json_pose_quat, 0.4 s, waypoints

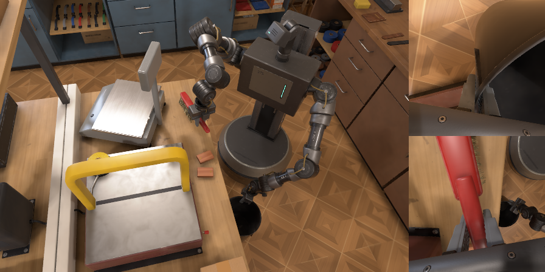R 548 -160 947, 1 -6 -100, -85 52 -4, 22. L 500 133 310, 20 -24 -95, 96 26 14, 7. Camera 1213 248 1972, -49 -28 -82, -54 84 3
{"right": {"position": [0.548, -0.160, 0.947], "rotation": [0.010, 0.489, -0.872, 0.030], "gripper": 0.022}, "left": {"position": [0.500, 0.133, 0.310], "rotation": [0.156, 0.607, 0.778, -0.034], "gripper": 0.007}}

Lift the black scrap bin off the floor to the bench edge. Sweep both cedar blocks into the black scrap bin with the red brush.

{"right": {"position": [0.558, -0.082, 0.947], "rotation": [-0.014, 0.621, -0.782, 0.054], "gripper": 0.000}, "left": {"position": [0.499, 0.135, 0.320], "rotation": [0.158, 0.608, 0.777, -0.033], "gripper": 0.000}}
